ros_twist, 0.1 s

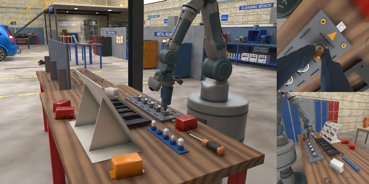R 356 -39 927, 3 0 -100, 90 44 3, 19. Base. Camera 1073 883 1301, -50 -83 -25, -86 51 1

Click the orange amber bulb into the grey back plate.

twist: {linear: {x: 0.003, y: 0.003, z: -0.017}, angular: {x: 0.00, y: 0.00, z: 0.00}}
gripper: {position: 0.010}
cmd_vel: {linear: {x: 0.000, y: 0.000}, angular: {z: 0.00}}
